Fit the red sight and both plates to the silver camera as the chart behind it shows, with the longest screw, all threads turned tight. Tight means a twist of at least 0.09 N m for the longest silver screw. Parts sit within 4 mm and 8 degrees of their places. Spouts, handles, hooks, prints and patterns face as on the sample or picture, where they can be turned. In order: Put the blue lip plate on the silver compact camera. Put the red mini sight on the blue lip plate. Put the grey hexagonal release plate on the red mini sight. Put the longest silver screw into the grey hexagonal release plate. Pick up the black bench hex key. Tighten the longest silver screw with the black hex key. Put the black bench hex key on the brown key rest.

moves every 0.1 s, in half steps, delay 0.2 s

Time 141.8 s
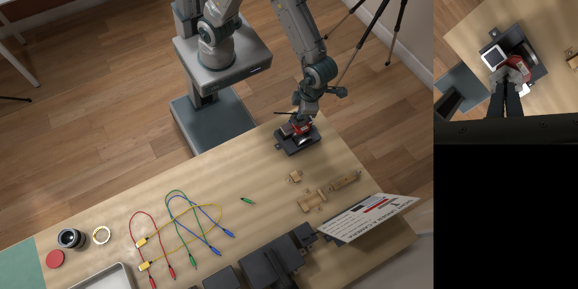C566 R564714370501600500490500401004e519614433

R500504500500540500500
R500504500500540500500
R500504500500538500500
R500504498500538500500
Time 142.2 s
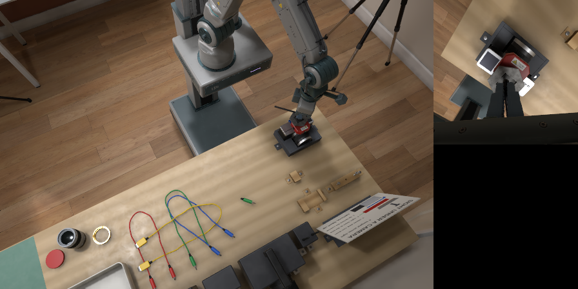C566 R564714371500600500462500407004e520614434

R500504498500532500500
R500504498500524500500
hold
R500504500500504502500
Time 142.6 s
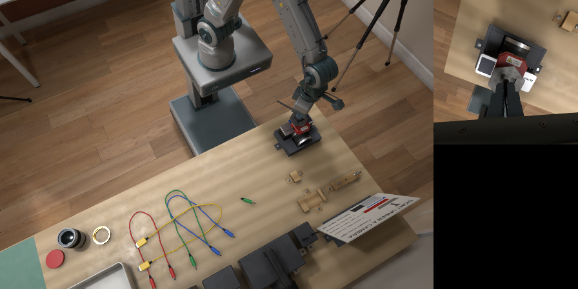C566 R564714371500600500441500419004e521614435

hold
hold
R500500498
R500496498500492500500
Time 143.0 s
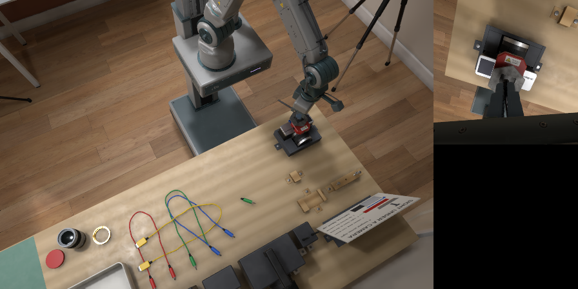C566 R564714371500600500438500422004e521614435

R498494498500468500500
R498492500500440500500
R498494500498414500500
R500498500498396498500
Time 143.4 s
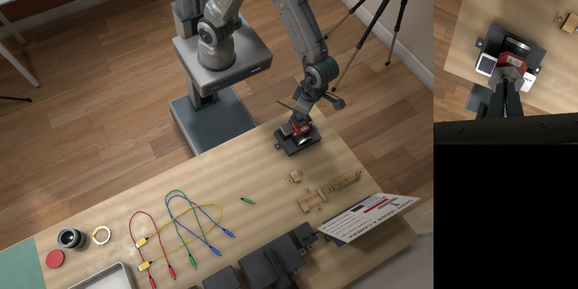C566 R564714370500600500450500413004e521614435

R500500500500390500500
R500500498500388500500
R500500498500388500500
R500498500500388500500
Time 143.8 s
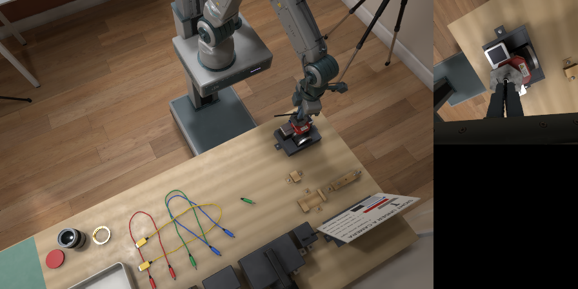C566 R563713370500600500520500402004e518614434

R500498500500388500500
R500500500500388500500
R500502500500396498500
R500502500498412498500
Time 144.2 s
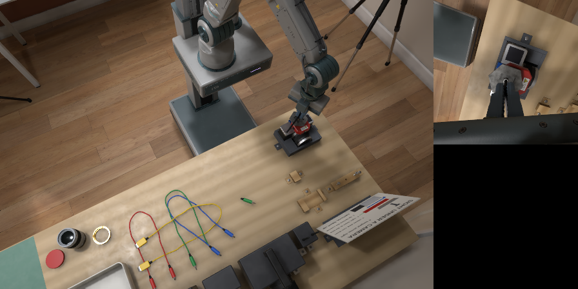C566 R564713370500600500584500446004e516614432

R500504500498448500500
R500506500
R500506500500504500500
R500508500502514500500
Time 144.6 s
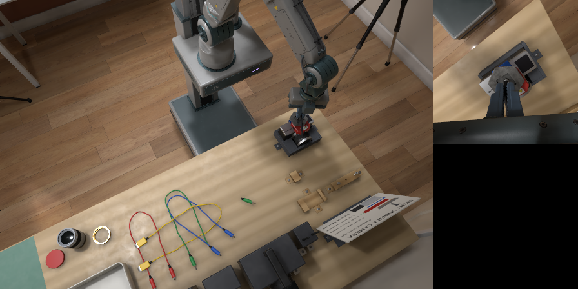C566 R564713370500600499600500494004e515614431

R500508500502514500500
R500510500500510500500
hold
hold
